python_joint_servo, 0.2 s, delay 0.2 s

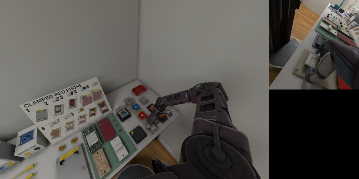R joints 71 68 -120 92 131 -49 -98, 300 -281 16, -21 -2 -98, -8 100 0, 29, tips 13 11 91, 13 68 91, 5 37 62, -8 34 55, -18 33 50. Torso joints 753. Base. Head -28 44. Camera 123 -42 658, 63 -34 -70, -47 -88 0
arm.servo_j([1.234, 1.185, -2.100, 1.606, 2.295, -0.853, -1.714])
arm.gripper.move(0.029)
arm.move_thumb(0.013, 0.011, 0.091)
arm.move_index(0.013, 0.068, 0.091)
arm.move_middle(0.005, 0.037, 0.062)
arm.move_ring(-0.008, 0.034, 0.055)
arm.move_little(-0.018, 0.033, 0.050)
torso.move(0.753)
base.move(0.000, 0.000, 0.000)
head.move(-0.492, 0.773)

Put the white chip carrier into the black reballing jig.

arm.servo_j([1.232, 1.185, -2.100, 1.607, 2.294, -0.850, -1.714])
arm.gripper.move(0.022)
arm.move_thumb(0.013, 0.016, 0.091)
arm.move_index(0.013, 0.061, 0.091)
arm.move_middle(0.005, 0.037, 0.063)
